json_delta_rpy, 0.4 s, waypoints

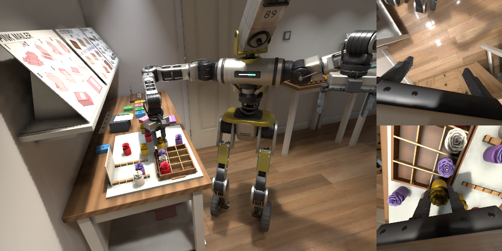R 382 -351 97, 0 0 -100, 92 -40 0, 36. L 330 331 303, 0 0 -100, 0 100 0, 110. Base. Camera 1065 116 597, -81 -37 -46, -38 92 -7

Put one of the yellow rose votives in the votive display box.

{"right": {"position": {"x": 0.0, "y": 0.1, "z": -8.3}, "rotation": {"roll": -0.1, "pitch": 0.1, "yaw": 0.0}, "grip": 0.31}, "left": {"position": {"x": 0.2, "y": 0.1, "z": -0.1}}, "base": {"forward": -0.5, "left": 0.1, "turn_left": 0.0}}
